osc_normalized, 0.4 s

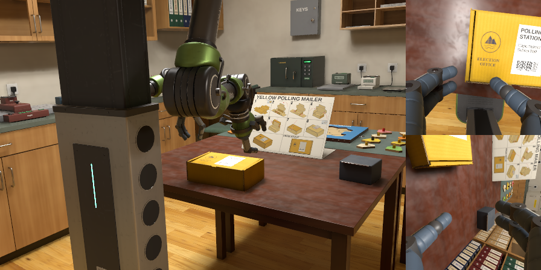R 347 -196 212, 83 -2 -56, 56 -2 83, 60, tips 0 -39 146, 12 38 146, -12 38 147. L 427 114 179, 23 -1 -97, -3 -100 0, 45, tips 0 31 145, 12 -30 147, -12 -30 147. Base. Camera -783 -707 501, 82 53 -21, 53 -85 -4

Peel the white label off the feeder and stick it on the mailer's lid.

[-0.004, -0.003, -0.001, 0.000, 0.000, 0.000, 0.04, 0.000, 0.000, 0.000, 0.000, 0.000, 0.000, 0.000, 0.000, 0.000, -0.032, 0.390, 0.105, -0.014, -0.129, -0.002, 0.29, 0.000, 0.000, 0.000, 0.000, 0.000, 0.000, 0.000, 0.000, 0.000, 0.000, 0.000, 0.000]
